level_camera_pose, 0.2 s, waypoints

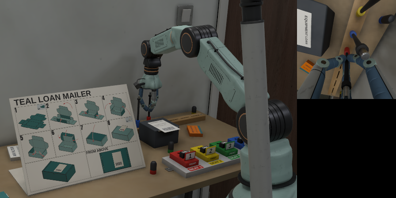R 36 603 1794, 1 100 0, -37 1 93, 3, tips 0 -9 146, 9 5 147, -9 4 147. Base. Camera 702, 2 30 95, 100 -5 0
R509651699501600500463501593003t500500500i500500500m500500500 B500500500

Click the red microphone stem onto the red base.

R510644698501600500463501593000t500508495i488493493m513494493
